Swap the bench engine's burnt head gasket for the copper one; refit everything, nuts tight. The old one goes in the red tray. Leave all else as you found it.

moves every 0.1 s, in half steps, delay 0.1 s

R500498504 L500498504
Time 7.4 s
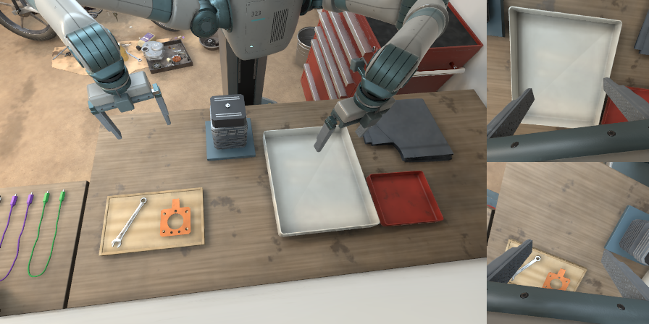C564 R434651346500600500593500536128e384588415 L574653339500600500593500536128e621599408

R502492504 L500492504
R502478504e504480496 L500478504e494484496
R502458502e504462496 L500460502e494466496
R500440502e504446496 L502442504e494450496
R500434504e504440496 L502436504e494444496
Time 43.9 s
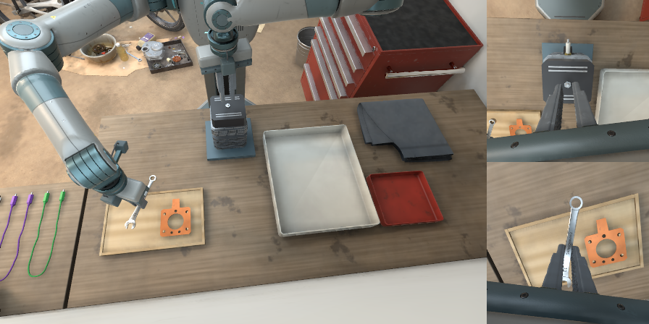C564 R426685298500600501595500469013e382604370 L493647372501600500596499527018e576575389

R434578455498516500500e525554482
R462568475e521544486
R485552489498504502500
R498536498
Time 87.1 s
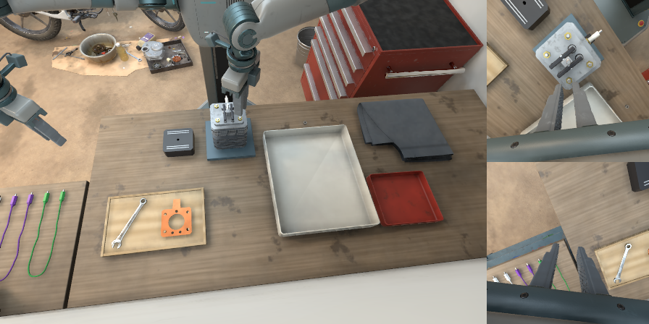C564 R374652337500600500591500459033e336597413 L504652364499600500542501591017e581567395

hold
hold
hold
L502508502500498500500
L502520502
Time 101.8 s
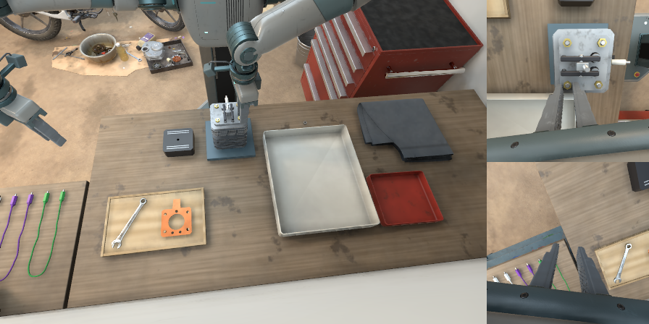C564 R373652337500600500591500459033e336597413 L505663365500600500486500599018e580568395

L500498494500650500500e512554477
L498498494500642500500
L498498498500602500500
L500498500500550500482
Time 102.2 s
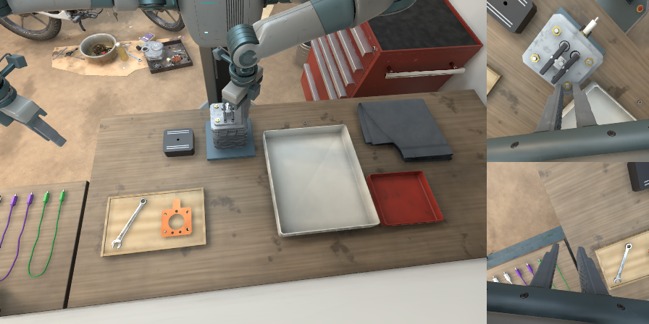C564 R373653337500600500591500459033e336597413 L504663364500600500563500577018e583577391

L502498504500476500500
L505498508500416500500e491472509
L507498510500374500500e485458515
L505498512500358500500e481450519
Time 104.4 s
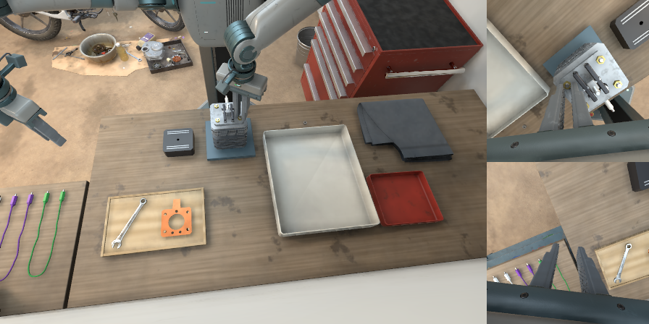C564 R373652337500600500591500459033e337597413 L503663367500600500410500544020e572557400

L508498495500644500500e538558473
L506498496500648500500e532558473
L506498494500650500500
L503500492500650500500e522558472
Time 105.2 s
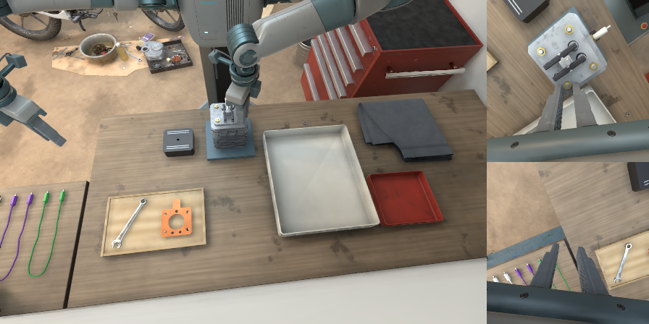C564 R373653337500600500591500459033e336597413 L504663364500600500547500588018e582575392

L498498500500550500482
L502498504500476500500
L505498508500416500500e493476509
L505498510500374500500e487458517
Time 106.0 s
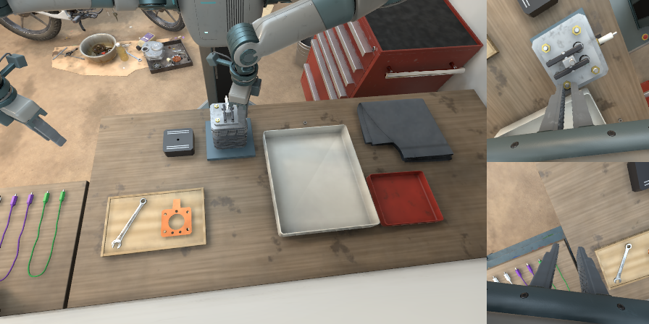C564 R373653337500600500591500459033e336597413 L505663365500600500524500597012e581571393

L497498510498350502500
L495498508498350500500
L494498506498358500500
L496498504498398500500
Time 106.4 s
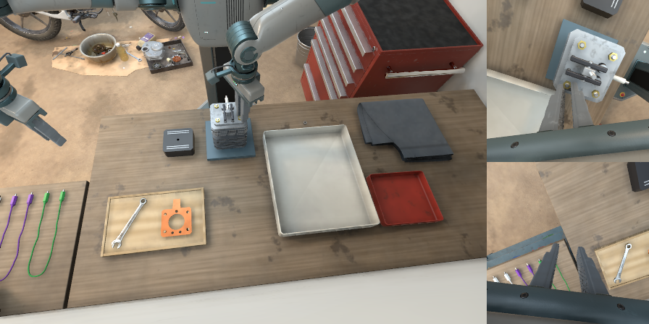C564 R373652337500600500591500459033e337597413 L504663367500600500436500577012e577562397

L498498502498450500510e481480507
L502498498500524500506
L506498496500584500500
L508498495500624500500e534552475
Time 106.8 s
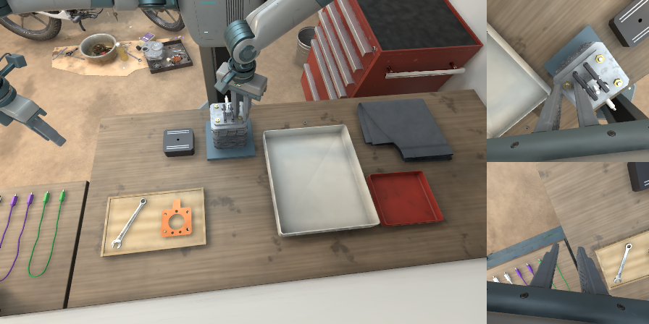C564 R373653337500600500591500459033e337597413 L504663367500600500410500544021e573558399

L510498495500642500500e536558473
L508498495500648500500e530558474
L504500494500650500500e528560472
L501500492500650500500
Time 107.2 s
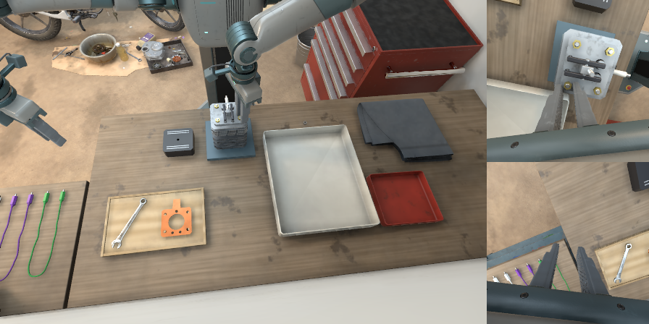C564 R373652337500600500591500459033e336597413 L504663366500600500465500594018e579566395

L499500492500650500500e516556475
L500498494500650500500e512552477
L498498494500642500500
L498498498500602500500
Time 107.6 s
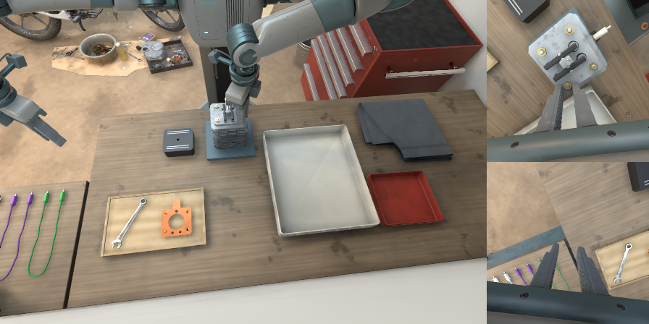C564 R373653337500600500591500459033e336597413 L504663364500600500537500593018e583575392

L500500500500550500482
L502498504500476500500
L506498506500416500500e491472511
L507498510500374500500
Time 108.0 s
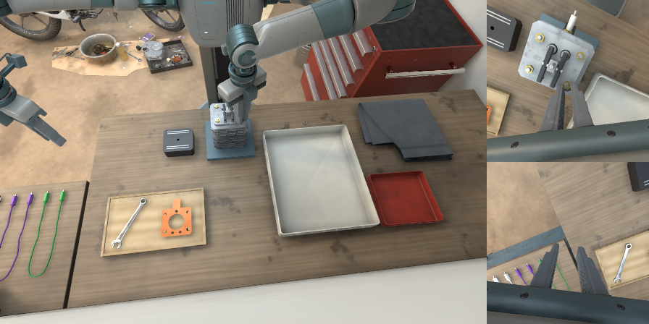C564 R373652337500600500591500459033e336597413 L504663364500600500577500564012e583579390

L505498512500358500500
L503498512500352500500e479452520
L501498512500350500500e475448520
L499498512498350500500e470446522
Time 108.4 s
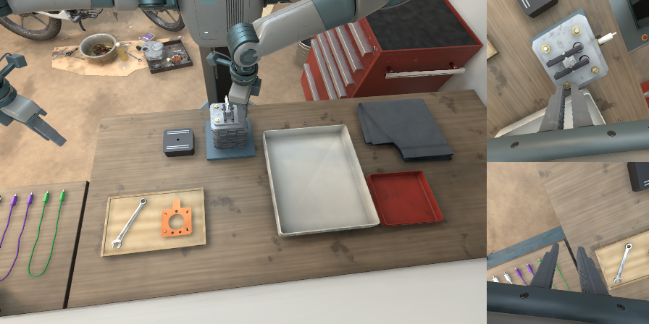C564 R373653337500600500591500459033e336597413 L505663365500600500514500599012e582572393

L499498510498350500500e466446523
L497498508498350500500e462446523
L495498508500358500500e458446523
L496500504500396500500
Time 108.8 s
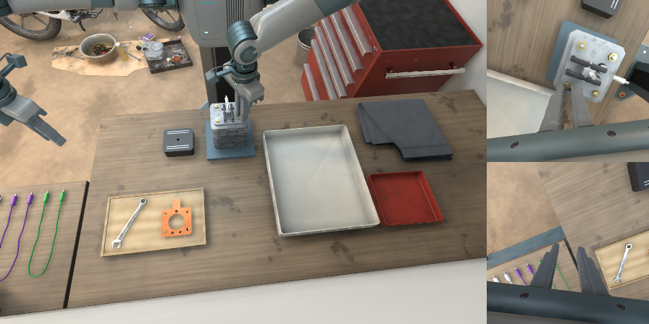C564 R373652337500600500591500459033e337597413 L504663366500600500436500577012e577563397

hold
hold
L502500500498494500500
hold
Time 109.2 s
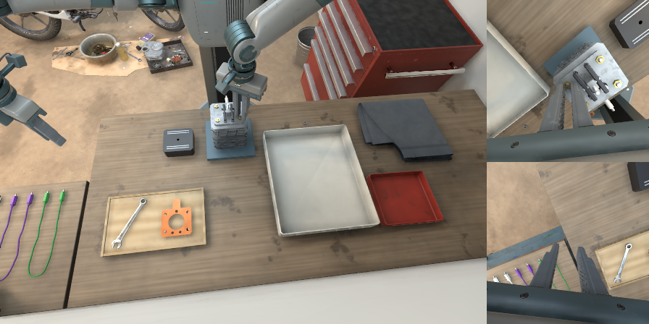C564 R373652337500600500591500459033e337597413 L503663367500600500409500541012e573558399

hold
hold
L504500498498548500510
L508500497500594500506
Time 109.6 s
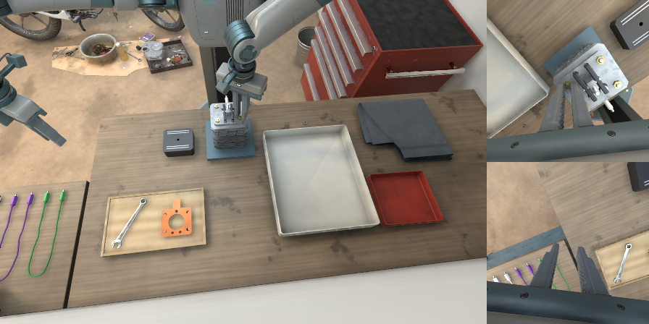C564 R373652337500600500591500459033e337597413 L503663367500600500409500540013e573557400

L508500495500632500500e538558471
L510498495500646500500e536560471
L508498493500648500500e530558474
L504498494500648500500e526558474
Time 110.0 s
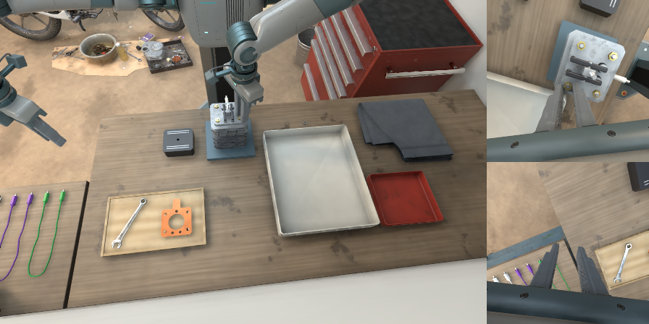C564 R373653337500600500591500459033e337597413 L504663366500600500447500585018e578564396

L502498494500650500500
L499498492500650500500
L500498494500650500500e512554475
L498500494500642500500
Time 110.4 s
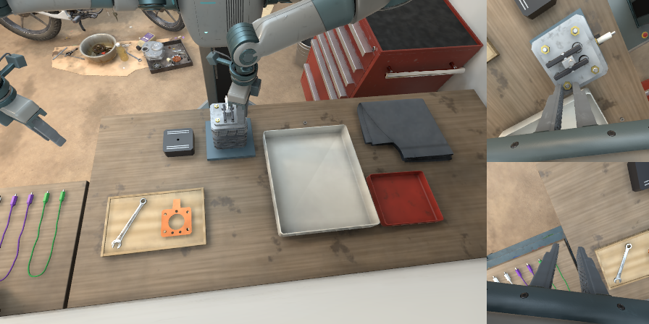C564 R373652337500600500591500459033e336597413 L504663364500600500537500593018e582574392

L498498496500602500500
L500500500500550500482
L502498504500476500500
L507498508500416500500e491472511
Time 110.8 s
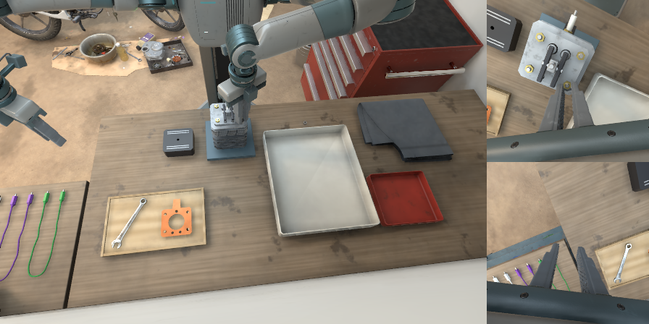C564 R373653337500600500591500459033e336597413 L504663363500600500578500562012e584580390

L507498510498374500500e487458517
L505498512498358500500e483452519
L503498512500352500500e481452519
L501498512500352500500e475450520
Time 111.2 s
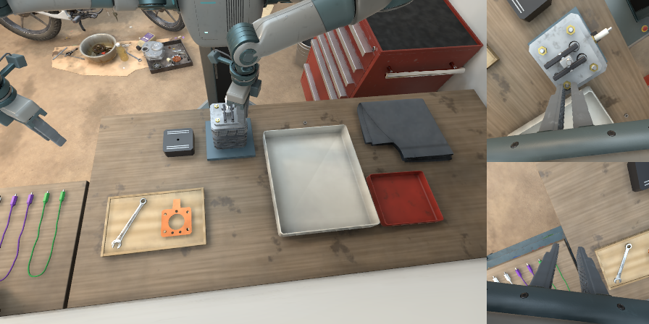C564 R373653337500600500591500459033e336597413 L505663365500600500524500597012e582574392

L499498512500350500500e471448520
L497498510498350500500e468446523
L495498508498350500500e464446523
L494498506498358500500e460448523
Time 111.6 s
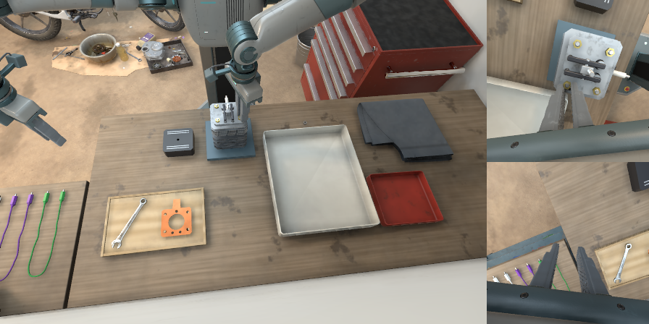C564 R373652337500600500591500459033e337597413 L504663366500600500444500583012e578565396

L496498504498396500500
L498498502498448500510
L502498500500516500506
L506498498500570500500
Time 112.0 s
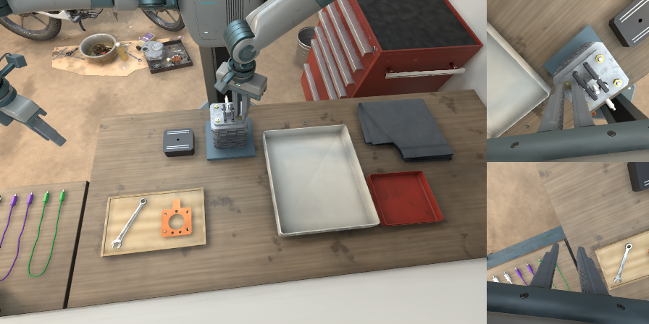C564 R373653337500600500591500459033e337597413 L503662367501600500410501543022e573558399

L508500497500604500500e530544478
L510500495500620500500e530548478
L508498495500624500500e528548478
L506498496500618500500e524548478
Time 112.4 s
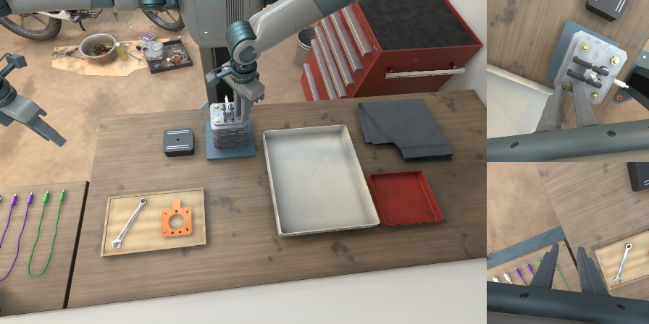C564 R373652337500600500591500459033e337597413 L504663366501600500446500584018e577564397

L504498498500586500500
L502500500500542500482
L500498504500482500500
L501496508500434500500
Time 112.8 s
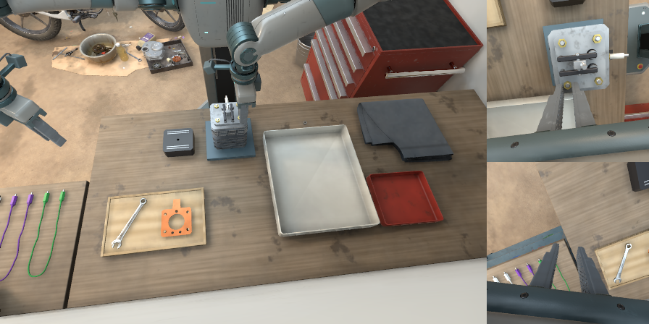C564 R373652337500600500591500459033e336597413 L505663365500600500487500599012e581569394

L499496508500402500500e479462516
L499494508498388502500
L496494506498384500500
L496494506498390500500
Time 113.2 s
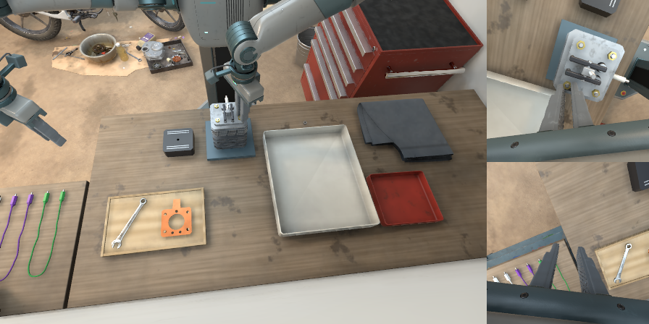C564 R373653337500600500591500459033e336597413 L504663366500600500440500580012e578565396

L498494504498420500500
hold
hold
L502498502
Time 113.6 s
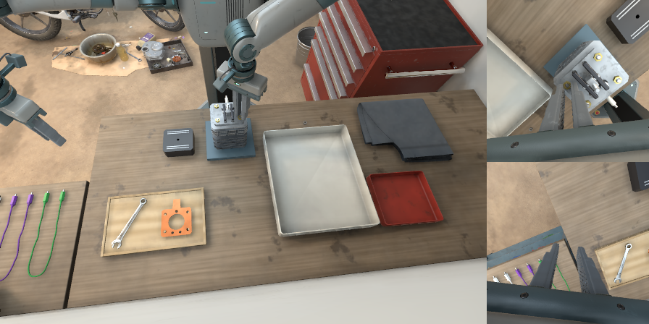C564 R373652337500600500591500459033e337597413 L504662367500600500412501548012e575559399

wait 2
L502492502
L502488502
L502482502
L502474502
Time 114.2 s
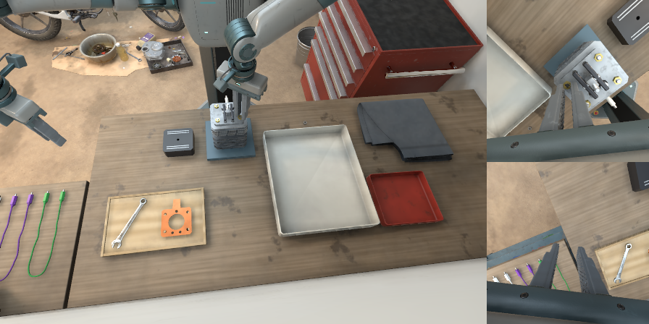C564 R373653337500600500591500459033e337597413 L504661367500600500412500547012e575559399

L506454504500502500500e505482516
L515440509500506500500e516478523
L542454521500516500500e542488529
L571484535500530500500e572506529
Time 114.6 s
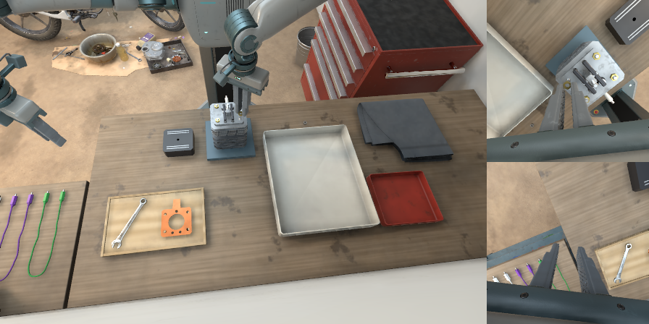C564 R373653337500600500591500459033e336597413 L504655367500600499412501548012e576556402

L602530546502544500500e600532524
L620566553502552500500e614552521
L627592557502558500500e620566521
L627600559500560500500e620574525
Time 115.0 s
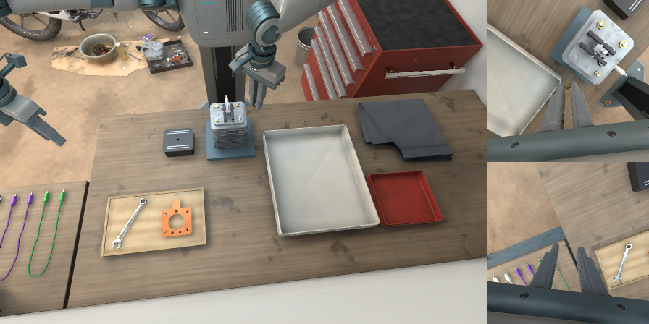C564 R373652337500600500591500459033e337597413 L518657373500600499424500565012e590559407

L627602559500560500500e617580531
L627604559500560498500e619590539
L623608557500560498500e624616543
L616612553500560498500e620638545
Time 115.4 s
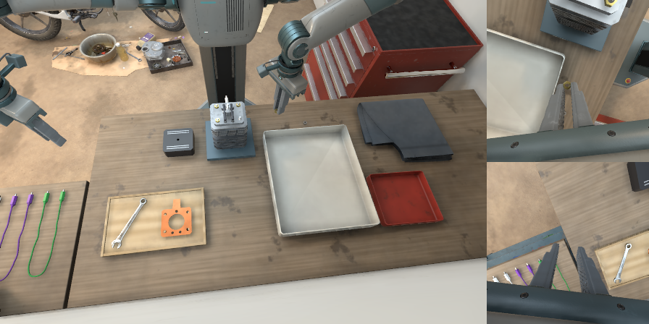C564 R373652337500600500591500459033e336597413 L536671380500600499446500584012e610571412

L598620545500556500500e601642538
L575624534500550500500e578638528
L548612524500536498500e551620512
L527590514500522498500
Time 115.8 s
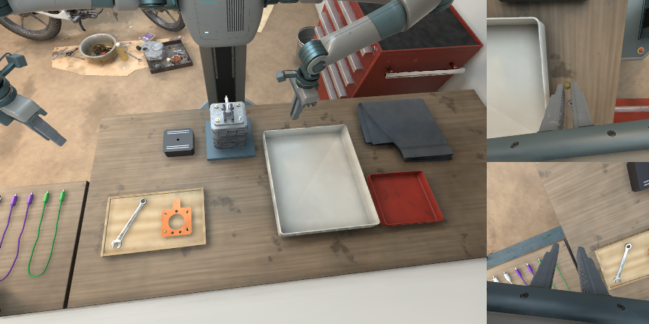C564 R374652337500600500591500459033e336597413 L554690388500600500477500597012e628593419

L513560507
L504534504500504500500
hold
L500504502
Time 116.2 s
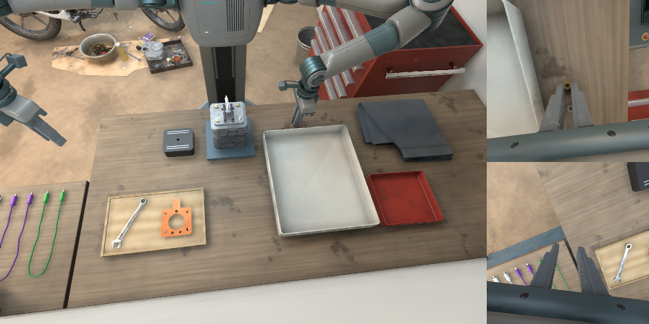C564 R373653337500600500591500459033e336597413 L558705390500600500489500599012e631605419

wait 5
L500500502
hold
hold
L500500502500500500510
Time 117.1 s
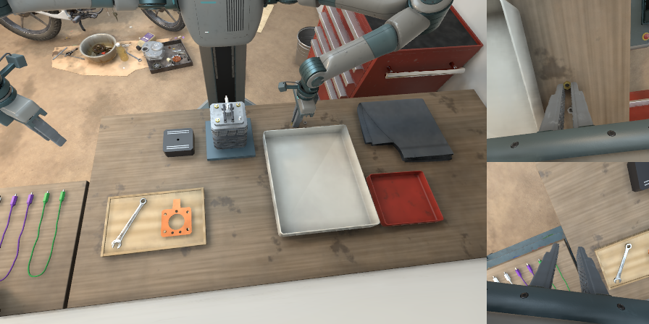C564 R373652337500600500591500459033e336597413 L558706390500600500490500599012e631606419

L500500502500500500506
hold
L500498502
L498490502
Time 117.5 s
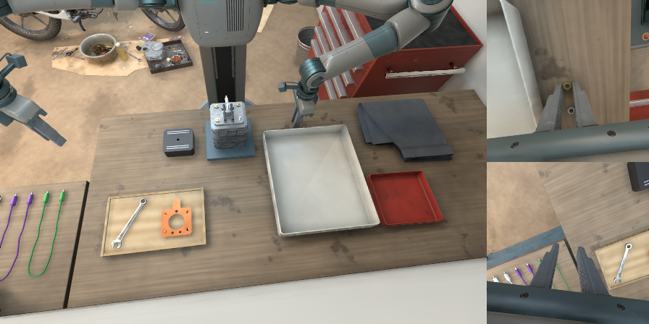C564 R373653337500600500591500459033e336597413 L558706390500600500490500599018e631606418

L496476500498502500500
L482452497498504500500
L458422495500510500500
L427398489500516500500e445428456
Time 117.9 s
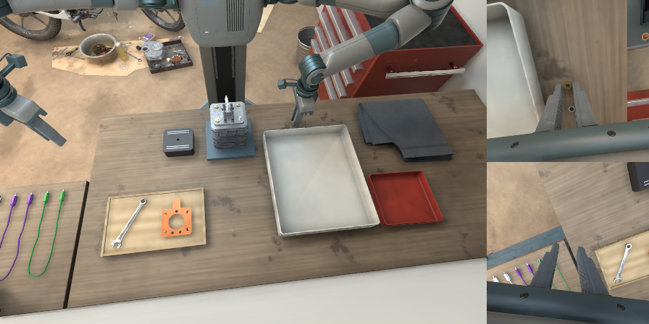C564 R374652337500600500591500459033e336597413 L557702390500600499491501600018e631604419

L401384485500520500500e423412442
L385378485500522500500
L378376483500524500500
L376374483500524500500
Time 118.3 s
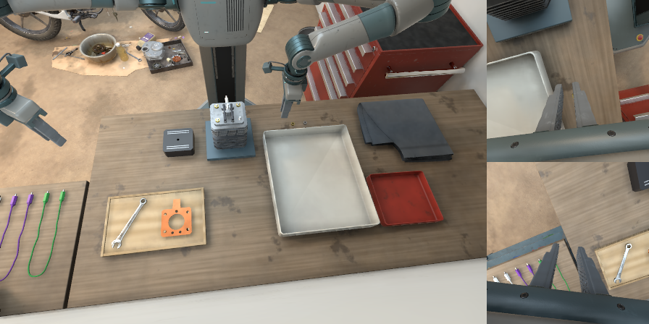C564 R373653337500600500591500459033e336597413 L541683387500600499502501600018e621591411

L376374483500526500500e392416452
L374378483500526500500e389420458
L370382484500526502500e385428463
L364394482502526502500e379440461
